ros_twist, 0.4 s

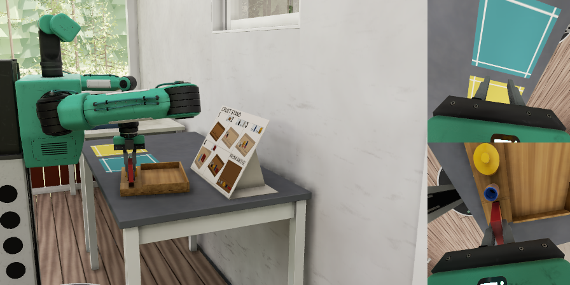R 302 -85 98, -1 -6 -100, 99 -11 0, 16. L 355 465 156, -1 0 -100, -98 -18 1, 40. Base. Camera 155 -1697 546, 27 94 -22, 96 -28 -1

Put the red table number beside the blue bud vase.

right_twist: {linear: {x: 0.008, y: -0.010, z: -0.022}, angular: {x: 0.03, y: 0.27, z: 0.00}}
right_gripper: {position: 0.001}
left_twist: {linear: {x: 0.000, y: 0.000, z: 0.000}, angular: {x: 0.00, y: 0.00, z: 0.00}}
left_gripper: {position: 0.040}
cmd_vel: {linear: {x: 0.000, y: 0.000}, angular: {z: 0.000}}
